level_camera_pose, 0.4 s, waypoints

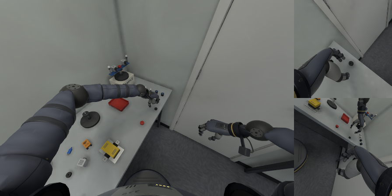R 329 547 211, 1 100 0, -77 1 64, 30, tips 15 24 125, 24 70 125, 7 70 125, -10 40 66, -21 39 60. L 48 591 472, 0 100 -1, -77 -1 -64, 49, tips 15 -17 125, 24 -81 125, 6 -81 126, -10 -40 66, -21 -39 59. Base. Head 0 48. Camera 690, 0 74 67, 100 0 0
R582637303501600500423501564030t500500500i500500500m500500500r500500500l500500500 L512648368500600499423499436049t500500500i500500500m500500500r500500500l500500500 B500500500 E500500

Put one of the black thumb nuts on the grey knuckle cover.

R582637303500600500423501564030i500499500l500501499 L519662373500600500424500436038t500498500i500506500m501507500r499500500l500501500
